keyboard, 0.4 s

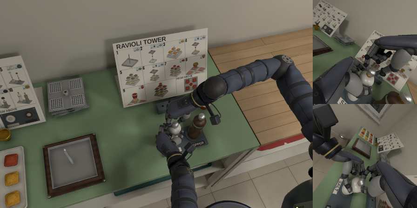R 130 832 426, 0 100 0, -99 0 -14, 8, tips 8 29 124, 22 61 125, 7 43 71, -10 40 64, -21 40 58. L 130 874 423, 40 45 80, 89 0 -45, 31, tips 14 -14 124, 15 -75 125, 7 -45 63, -10 -43 56, -22 -42 51. Base. Camera 1015, 6 85 52, 100 -7 0

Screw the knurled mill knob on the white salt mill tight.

R> x8 thumb -1 -13 3 index -4 14 5 L> x15
